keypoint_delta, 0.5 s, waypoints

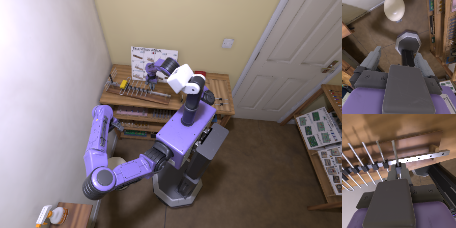R -94 1107 1006, 1 100 0, 98 -1 -22, 15. L -285 911 460, 0 100 0, 60 0 80, 94. Base. Camera 1233, 5 83 55, 100 -6 0

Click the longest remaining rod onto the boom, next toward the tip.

R492517498513500497484500504 L501500500 B500500500
